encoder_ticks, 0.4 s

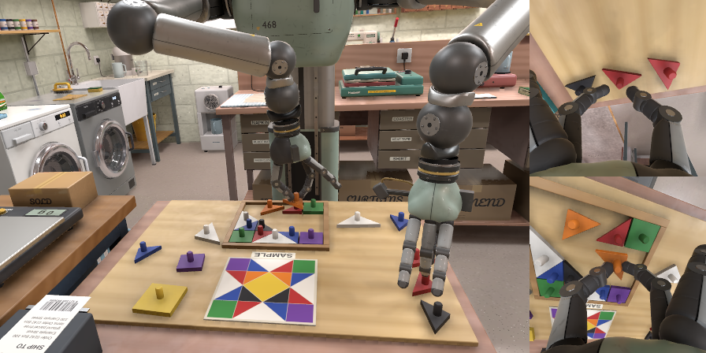R joints 80 10 -109 117 -69 -17 82, 316 21 874, -4 10 -99, -37 92 10, 9, tips 0 -15 145, 23 99 133, 0 12 147, -23 95 135. L joints 83 44 -108 90 -62 -8 118, 560 268 861, 10 -3 -99, -95 30 -11, 23, tips 0 21 145, 23 -102 129, 0 -19 146, -23 -103 129. Torso joints 811. Base. Camera 1147 122 1243, -91 -19 -36, -18 98 -6
2963,2166,806,3374,1262,1854,2976,9,0,-15,145,23,99,133,0,12,147,-23,95,135,2991,2548,821,3074,1345,1954,3388,23,0,21,145,23,-102,129,0,-19,146,-23,-103,129,811,0,0,2048

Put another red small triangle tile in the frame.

2952,2168,808,3376,1257,1840,3022,0,0,-13,144,23,98,133,0,9,145,-23,96,134,2991,2547,821,3074,1345,1954,3388,23,0,21,145,23,-102,129,0,-19,146,-23,-103,129,811,0,0,2048
